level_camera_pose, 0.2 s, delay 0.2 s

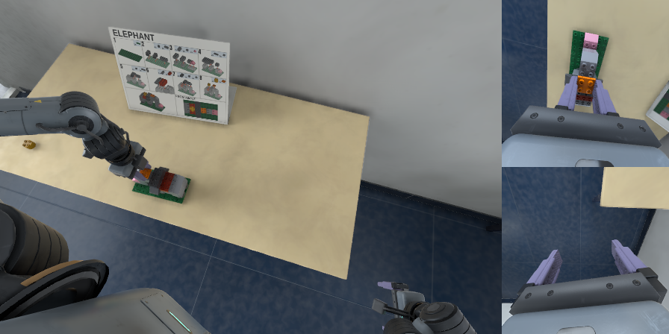R 365 726 -119, 0 100 0, 7 0 100, 94. L -339 699 256, 0 100 0, 25 0 97, 31. Base. Camera 837, 0 93 36, 100 0 0
R591682220500600500507500600094 L415675314500600500525500597031 B500500500

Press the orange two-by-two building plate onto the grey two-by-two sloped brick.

L414677315500600500525500597000
